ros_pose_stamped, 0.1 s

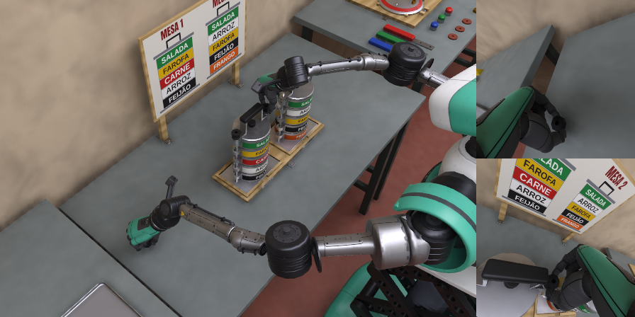R 618 38 244, 0 2 -100, 92 -40 -1, 12, tips 13 28 124, 15 64 125, 7 45 63, -11 42 56, -22 42 51. L 672 511 25, 0 -1 -100, -75 -66 0, 11, tips 15 -28 124, 15 -63 125, 7 -45 63, -10 -42 56, -22 -42 51. Base. Camera 36 869 1201, 41 -50 -76, -77 -64 0
right_pose: {position: {x: 0.6184, y: 0.0379, z: 0.2444}, orientation: {x: -0.835, y: -0.550, z: -0.004, w: 0.008}}
right_gripper: {position: 0.0118}
right_thumb: {thumb_x: 0.0133, thumb_y: 0.0276, thumb_z: 0.1243}
right_index: {index_x: 0.0151, index_y: 0.0644, index_z: 0.1250}
right_middle: {middle_x: 0.0066, middle_y: 0.0446, middle_z: 0.0631}
right_ring: {ring_x: -0.0105, ring_y: 0.0423, ring_z: 0.0560}
right_little: {little_x: -0.0222, little_y: 0.0421, little_z: 0.0508}
left_pose: {position: {x: 0.6716, y: 0.5109, z: 0.0246}, orientation: {x: 0.911, y: -0.412, z: 0.002, w: 0.002}}
left_gripper: {position: 0.0114}
left_thumb: {thumb_x: 0.0149, thumb_y: -0.0276, thumb_z: 0.1242}
left_index: {index_x: 0.0152, index_y: -0.0630, index_z: 0.1251}
left_middle: {middle_x: 0.0068, middle_y: -0.0449, middle_z: 0.0629}
left_ring: {ring_x: -0.0100, ring_y: -0.0417, ring_z: 0.0564}
left_little: {little_x: -0.0219, little_y: -0.0417, little_z: 0.0510}
base: {forward: 0.0000, left: 0.0000, turn_left: 0.000}

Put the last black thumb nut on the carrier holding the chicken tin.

right_pose: {position: {x: 0.6186, y: 0.0377, z: 0.2429}, orientation: {x: -0.834, y: -0.551, z: -0.003, w: 0.008}}
right_gripper: {position: 0.0133}
right_thumb: {thumb_x: 0.0136, thumb_y: 0.0274, thumb_z: 0.1241}
right_index: {index_x: 0.0151, index_y: 0.0663, index_z: 0.1250}
right_middle: {middle_x: 0.0066, middle_y: 0.0446, middle_z: 0.0630}
right_ring: {ring_x: -0.0107, ring_y: 0.0425, ring_z: 0.0558}
right_little: {little_x: -0.0218, little_y: 0.0421, little_z: 0.0506}
left_pose: {position: {x: 0.6743, y: 0.4910, z: 0.0590}, orientation: {x: 0.908, y: -0.420, z: 0.001, w: 0.003}}
left_gripper: {position: 0.0000}
left_thumb: {thumb_x: 0.0159, thumb_y: -0.0406, thumb_z: 0.1212}
left_index: {index_x: 0.0172, index_y: -0.0500, index_z: 0.1221}
left_ring: {ring_x: -0.0102, ring_y: -0.0429, ring_z: 0.0560}
left_little: {little_x: -0.0215, little_y: -0.0418, little_z: 0.0508}
